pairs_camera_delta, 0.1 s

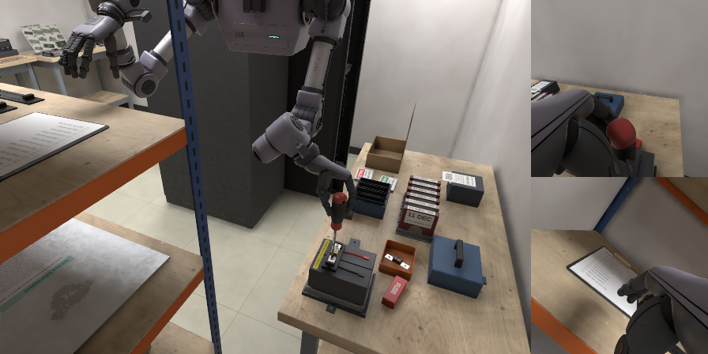R -409 -254 819, -12 95 30, -32 25 -91, 96, tips 15 -12 123, 26 105 124, 5 106 125, -16 106 122, -40 102 103. L 173 78 798, 9 99 5, -98 10 -17, 25, tips 16 -26 124, 22 -67 125, 5 -65 124, -12 -43 56, -28 -41 51. Base. Camera 755, 0 -85 -52

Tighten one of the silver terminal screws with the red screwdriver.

R: position x=+0 y=+0 z=+2 rotation rx=+0.1 ry=+0.0 rz=+0.0 | L: position x=+3 y=+1 z=+4 rotation rx=+0.4 ry=+24.0 rz=+14.4 grip=-15 thumb thumb_x=+4 thumb_y=-35 thumb_z=-15 index index_x=-2 index_y=+21 index_z=-7 middle middle_x=+0 middle_y=+17 middle_z=-7 ring ring_x=+0 ring_y=+0 ring_z=+0 little little_x=+0 little_y=+0 little_z=+0 | base forward=+0 left=+0 turn_left=+0.0
